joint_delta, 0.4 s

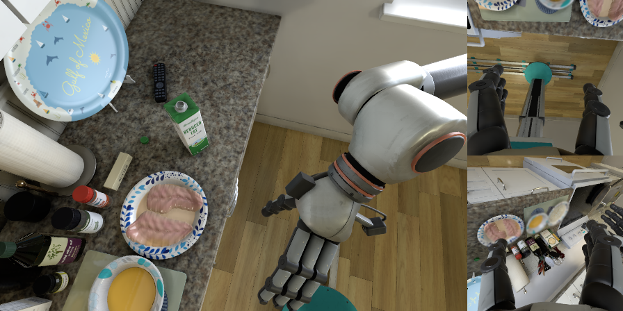R joints 5 96 -2 123 -59 49 108, 450 -291 329, 38 60 -70, -22 80 56, 126, tips 0 -75 145, 23 74 147, 0 74 147, -23 74 147. L joints 117 4 -104 79 -61 84 -19, 479 -69 339, 0 0 -100, 0 -100 0, 126, tips 0 76 145, 23 -74 147, 0 -74 147, -23 -74 147. Torso joints 821. Camera 505 -274 712, 11 -35 -93, -96 -27 -2

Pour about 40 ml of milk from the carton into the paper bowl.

R562399345453531187325500i500500500m500500500r500500500 L500500501499500501500500
